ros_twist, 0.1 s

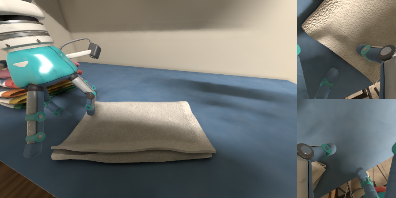R 295 -257 173, 1 0 -100, -99 14 -1, 44, tips 0 -29 123, 92 0 112, 0 29 123, -96 0 108. L 321 181 47, 2 -17 -98, 9 -98 17, 42, tips 0 28 123, 93 0 112, 0 -27 123, -92 0 112. Base. Head 6 31. Camera 167 9 185, 85 9 -52, 10 -99 0

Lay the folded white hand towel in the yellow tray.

right_twist: {linear: {x: -0.029, y: -0.069, z: 0.020}, angular: {x: 0.00, y: 0.01, z: -0.14}}
right_gripper: {position: 0.044}
right_thumb: {thumb_x: 0.000, thumb_y: 0.000, thumb_z: 0.000}
right_index: {index_x: 0.000, index_y: 0.000, index_z: 0.000}
right_middle: {middle_x: 0.000, middle_y: 0.000, middle_z: 0.000}
right_ring: {ring_x: 0.000, ring_y: 0.000, ring_z: 0.000}
left_twist: {linear: {x: -0.006, y: 0.004, z: -0.033}, angular: {x: 0.00, y: 0.00, z: 0.00}}
left_gripper: {position: 0.042}
left_thumb: {thumb_x: 0.000, thumb_y: 0.000, thumb_z: 0.000}
left_index: {index_x: 0.000, index_y: 0.000, index_z: 0.000}
left_middle: {middle_x: 0.000, middle_y: 0.000, middle_z: 0.000}
left_ring: {ring_x: 0.000, ring_y: 0.000, ring_z: 0.000}
cmd_vel: {linear: {x: 0.000, y: 0.000}, angular: {z: 0.00}}
head: {pan: 0.00, tilt: 0.00}
